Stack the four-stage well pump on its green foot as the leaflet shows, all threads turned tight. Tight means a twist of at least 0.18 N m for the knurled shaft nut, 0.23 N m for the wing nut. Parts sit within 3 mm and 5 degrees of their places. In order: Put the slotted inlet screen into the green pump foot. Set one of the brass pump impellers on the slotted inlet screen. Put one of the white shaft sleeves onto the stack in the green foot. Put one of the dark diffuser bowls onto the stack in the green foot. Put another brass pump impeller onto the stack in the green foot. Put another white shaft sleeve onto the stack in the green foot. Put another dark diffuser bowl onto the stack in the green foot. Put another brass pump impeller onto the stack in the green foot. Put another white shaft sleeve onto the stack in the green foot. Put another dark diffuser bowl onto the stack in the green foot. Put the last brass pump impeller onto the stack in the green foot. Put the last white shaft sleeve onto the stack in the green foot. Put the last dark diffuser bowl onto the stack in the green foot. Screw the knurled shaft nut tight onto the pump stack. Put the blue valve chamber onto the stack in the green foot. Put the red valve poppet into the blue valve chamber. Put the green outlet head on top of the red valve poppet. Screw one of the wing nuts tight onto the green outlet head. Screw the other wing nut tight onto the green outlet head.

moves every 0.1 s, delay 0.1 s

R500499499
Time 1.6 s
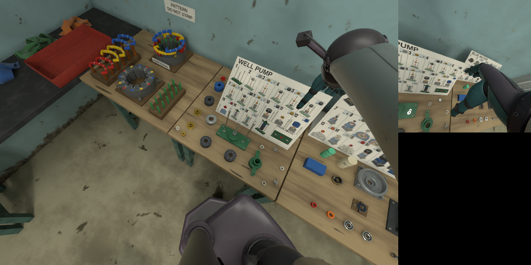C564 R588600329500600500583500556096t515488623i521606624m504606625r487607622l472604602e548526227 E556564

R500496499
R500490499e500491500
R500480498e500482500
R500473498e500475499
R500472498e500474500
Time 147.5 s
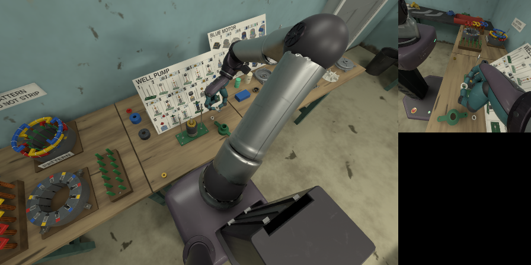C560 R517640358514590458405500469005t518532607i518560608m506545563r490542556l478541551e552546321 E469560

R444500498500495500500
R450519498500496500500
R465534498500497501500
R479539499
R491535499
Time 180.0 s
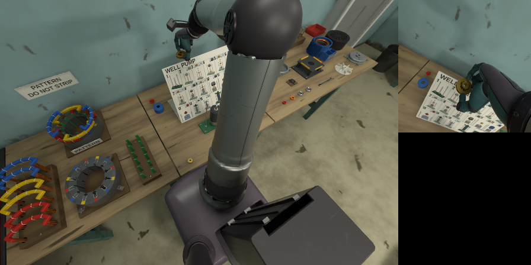C560 R483614408487599492448500586024t516520606i516573607m506545563r490543556l478542551e523532309 E469560

R519499484500476500500t500507498
R520499483500476500500i501492498m500501499
R519499484500477500500t501506498i501493498r500500499
R520500484500477500500t501505499i501494499
R519500484499476500500t501506498i501493498e517507507
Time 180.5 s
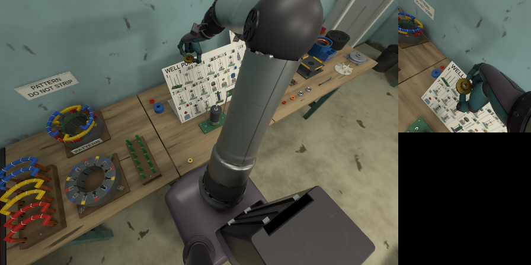C560 R491614401490599489421499562024t516520606i517573607m506545563r490543556l478542551e530534310 E469560

R519500483499476500500i501494498
R519499483499476500500t500505499i501495499
R519499483500477500500i501494498
R519499483500477500500t500506499i501493498
R519499483500477500500i501494498
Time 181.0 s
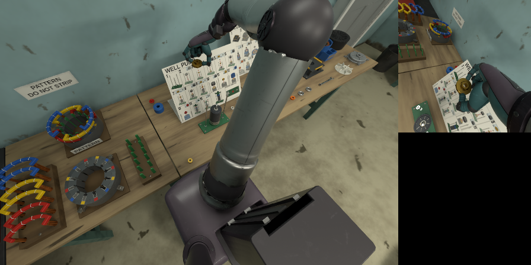C560 R500614394495599486404499529024t516520607i517573608m506546562r490543556l478542551e536536313 E469560

R519500484500476500500t500503499i501497499
R519500483499476500500t500504499i501496499m500499501r500500501l501500501
R519499483499476500500t500503499i500497499
R519499483499477500500i500496499
R519499483500477500500t500504499i500495499
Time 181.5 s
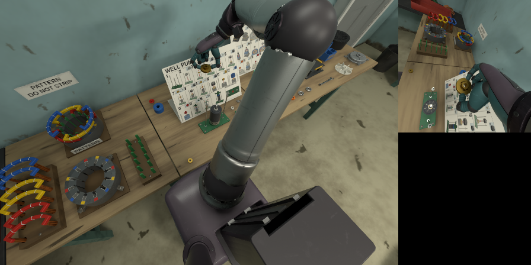C560 R508614387500599485400499493024t516520607i517574608m506545563r490543557l478542551e541539316 E469560

R519500483500477500500t500503499i501496499
R518500483500476500500
R517501484500476499500t500504499i501495499
R516504485500476499500t500505498i501494498
R514508486500477500500t500504499i500495499
